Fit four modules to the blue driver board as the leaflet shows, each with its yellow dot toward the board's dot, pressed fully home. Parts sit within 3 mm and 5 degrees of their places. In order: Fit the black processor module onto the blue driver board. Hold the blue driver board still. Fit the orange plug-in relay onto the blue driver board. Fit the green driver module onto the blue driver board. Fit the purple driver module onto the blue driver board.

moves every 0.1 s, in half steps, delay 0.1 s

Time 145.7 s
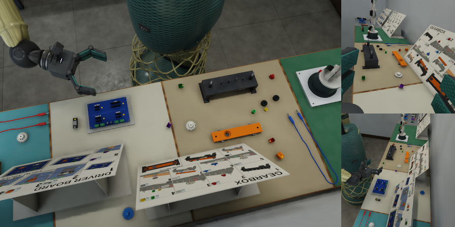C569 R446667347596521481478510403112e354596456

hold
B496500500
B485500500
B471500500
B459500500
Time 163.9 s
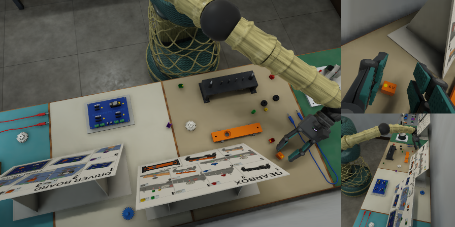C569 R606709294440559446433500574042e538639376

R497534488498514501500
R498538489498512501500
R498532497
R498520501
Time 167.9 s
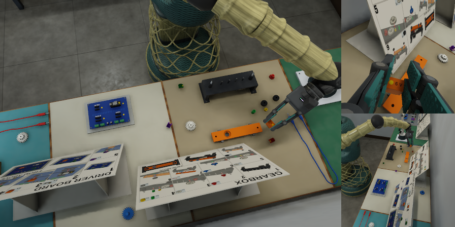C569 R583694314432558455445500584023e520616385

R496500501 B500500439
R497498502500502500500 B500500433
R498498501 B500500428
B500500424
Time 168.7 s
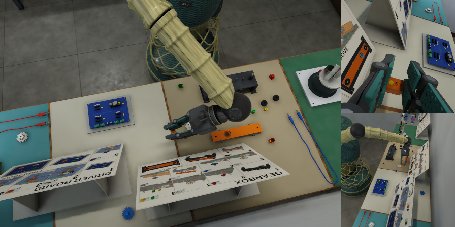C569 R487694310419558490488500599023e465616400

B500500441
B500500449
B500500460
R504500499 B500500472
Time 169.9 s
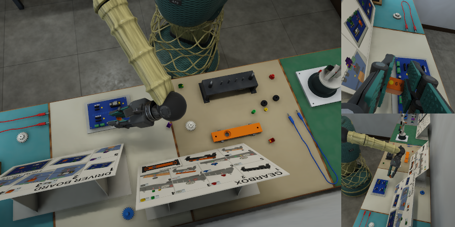C569 R456694319419558503503500600023e445616413

hold
hold
R495500503500492500500
R491502508500484500500
R485502513500474500500
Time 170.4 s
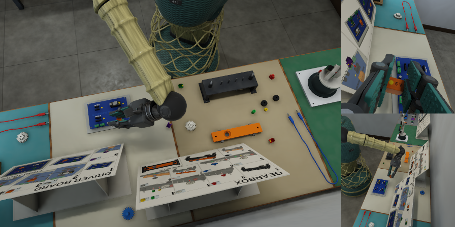C569 R455694319419558499499500600023e443615415

R481502515500468500500
R480504516499466498500
R478504517501464497500
R478504517502464499500
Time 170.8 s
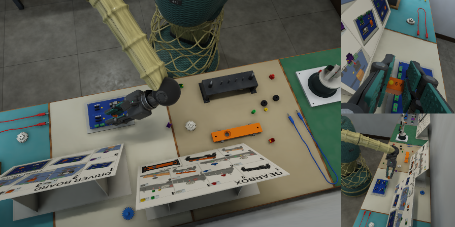C569 R451695322421558480476500597023e432608423

R479504519500464500500
R481504518499464498500
R481504518501464497500
R480504516502464499500
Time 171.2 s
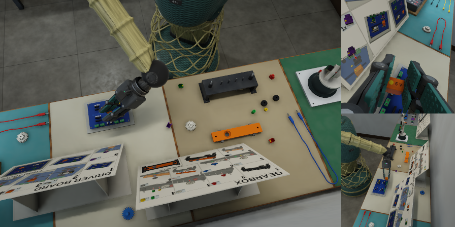C569 R446696326431558457447500585023e420603432

R480506516500464500500
R480506516499464498500
R478506517499464498500
R478506517500466500500
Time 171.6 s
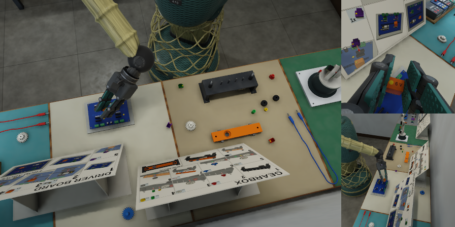C569 R442697329444558442428500570023e406602443

R480506516500464500500
R481506515502464499500
R480508516502464499500
R480508516499464498500
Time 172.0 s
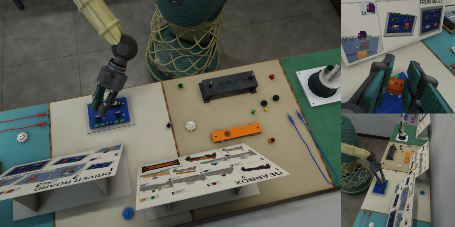C569 R437699333461559429412500548023e392604454

R480508516499464498500
R480510516500464500500
R480512513500464500500
R483512514499464498500
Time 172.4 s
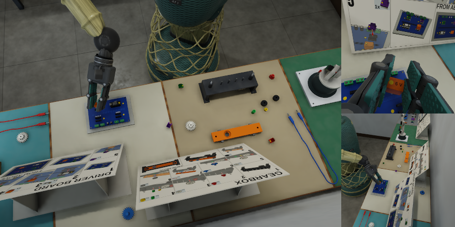C569 R432702337484558420402499520023e378609466

R483514514501464497500
R482518512502464499500
R485518510500464500500
R491516508500470500500
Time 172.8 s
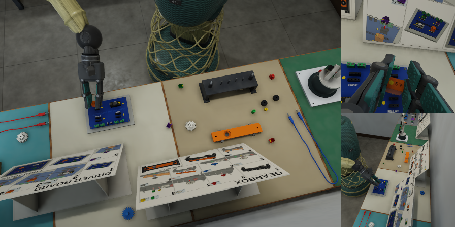C569 R429705339506559419400500492023e370614475

R493514504500476500500
R498512501500484500500
R498508501500490500500
hold
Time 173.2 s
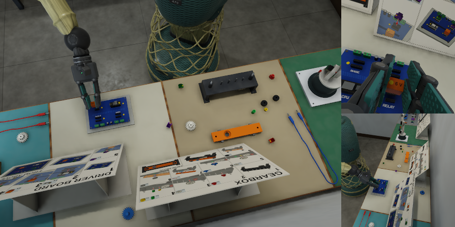C569 R428708340516559421402500480023e368615477

hold
R502500499500500500500
hold
R500502500
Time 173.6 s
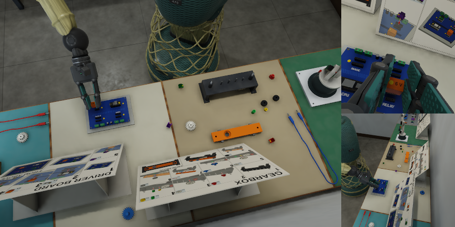C569 R428708340517558421402500478023e368615477

R497508502
R496516505
R498518504
R498516501
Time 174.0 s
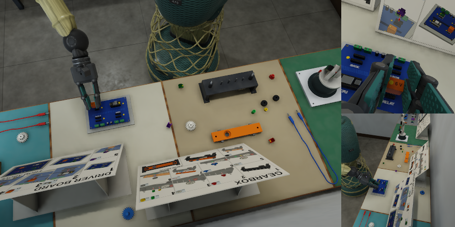C569 R427711341517558421402500479023e366618477

R500514500
R500512500
R497506499
R497504499
